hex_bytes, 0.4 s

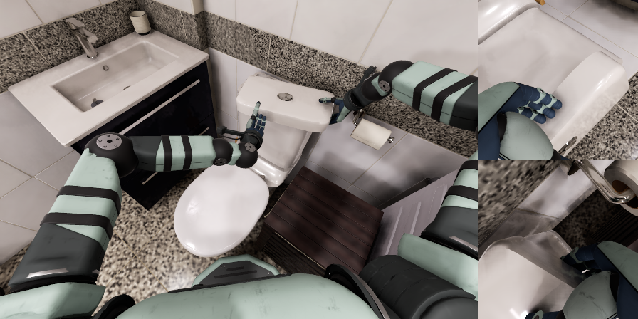R 303 482 539, -61 46 65, 44 87 -21, 48, tips 14 8 104, 18 70 105, 4 67 105, -10 67 102. L 61 447 486, 28 -37 89, -10 -93 -36, 71, tips 12 3 104, 18 -81 106, 4 -79 105, -11 -82 102. Camera 1282, 0 83 55, 100 0 0

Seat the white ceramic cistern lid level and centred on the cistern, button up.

82C8018037B99938E598A8008008008008008008008008008008008008BC7529AA80663A74B1738008008008008008007F77D87FA800800800
